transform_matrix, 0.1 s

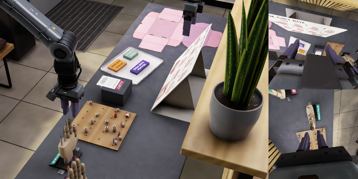R 273 -553 218, 0 -2 -100, -100 0 0, 27. L 575 -54 376, 0 0 -100, 0 -100 0, 94. Base. Camera 821 -1441 1163, -25 73 -63, 94 35 3
right matrix: 0.002 -1.000 0.000 0.273 -1.000 -0.002 -0.021 -0.553 0.021 0.000 -1.000 0.218; gripper: 0.027
left matrix: 1.000 0.000 0.000 0.575 0.000 -1.000 0.000 -0.054 0.000 0.000 -1.000 0.376; gripper: 0.094
base: 0.000 0.000 0.000

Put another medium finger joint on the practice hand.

right matrix: 0.002 -1.000 0.007 0.273 -0.999 -0.002 -0.045 -0.513 0.045 -0.007 -0.999 0.187
left matrix: 1.000 0.000 0.000 0.575 0.000 -1.000 0.000 -0.054 0.000 0.000 -1.000 0.377
